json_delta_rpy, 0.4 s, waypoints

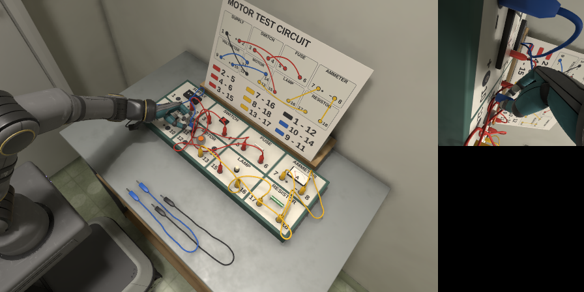R 559 -112 60, 21 -84 -50, 98 19 10, 0, tips 13 30 104, 13 48 105, 6 37 56. Base. Camera 219 -493 744, 42 33 -84, 67 -74 4

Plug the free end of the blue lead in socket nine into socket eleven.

{"arm": {"position": {"x": 0.0, "y": 0.4, "z": 9.9}, "thumb": {"thumb_x": 5.3, "thumb_y": 34.7, "thumb_z": -19.9}, "index": {"index_x": 7.6, "index_y": -34.1, "index_z": -21.8}, "middle": {"middle_x": 0.0, "middle_y": 0.0, "middle_z": -2.0}}, "base": {"forward": 0.0, "left": 0.7, "turn_left": 0.0}}
